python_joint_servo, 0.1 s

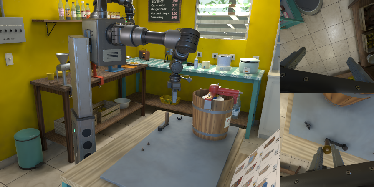R joints 91 60 -116 127 -69 -15 -3, 366 -374 180, 0 0 -100, -39 -92 0, 23. L joints -20 139 20 101 -71 42 126, 448 473 527, 0 0 -100, 0 100 0, 110. Torso joints 939. Base. Camera -425 -1482 640, 43 85 -30, 89 -45 1
right.servo_j([1.580, 1.050, -2.030, 2.221, -1.197, -0.262, -0.048])
right.gripper.move(0.023)
left.servo_j([-0.350, 2.417, 0.356, 1.766, -1.243, 0.734, 2.203])
left.gripper.move(0.110)
torso.move(0.939)
base.move(0.000, 0.000, 0.000)

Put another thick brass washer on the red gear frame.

right.servo_j([1.684, 1.061, -1.982, 2.142, -1.274, -0.118, -0.107])
right.gripper.move(0.000)
